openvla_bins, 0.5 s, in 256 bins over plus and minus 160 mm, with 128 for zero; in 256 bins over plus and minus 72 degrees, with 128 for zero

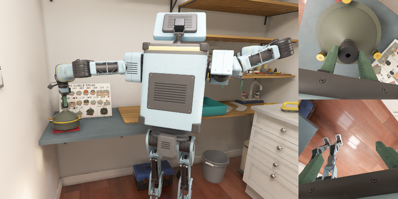R 591 -82 1336, -3 97 25, 95 10 -30, 110. L -597 30 1313, -2 97 25, -56 -22 80, 40. Base. Camera 1359, 3 -97 -25

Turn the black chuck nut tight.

128 128 128 128 128 128 255 128 128 128 126 214 151 61 128 128 128
